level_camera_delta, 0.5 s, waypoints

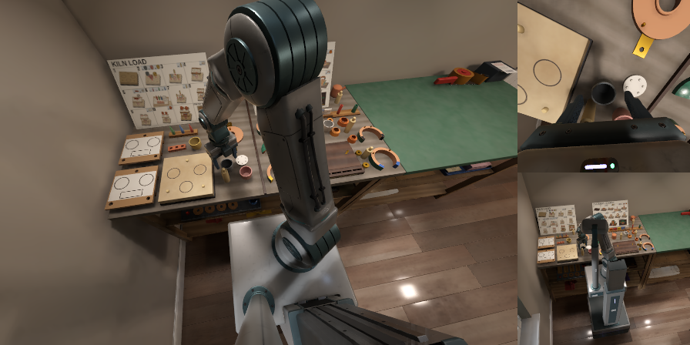R -136 586 411, 1 100 0, 77 0 64, 76. Base. Camera 1493, 0 86 52, 100 0 0

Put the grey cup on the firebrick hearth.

R500535500 B500500500
